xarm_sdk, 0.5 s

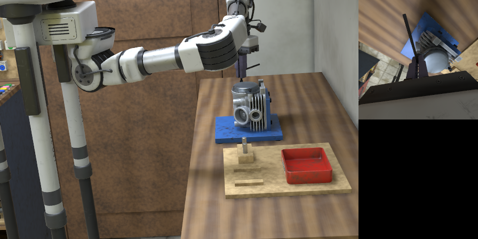R 638 241 172, -1 0 -100, 76 -66 0, 4. Base. Camera 628 -1573 657, -10 94 -32, 99 8 -8
arm.set_servo_cartesian([638.0, 241.4, 172.4, -179.8, 0.5, 49.1])
arm.set_gripper_position(33)
base.move(0.0, 0.0, 0.0)

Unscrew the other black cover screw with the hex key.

arm.set_servo_cartesian([638.7, 241.9, 172.4, -179.9, 0.0, 116.6])
arm.set_gripper_position(0)
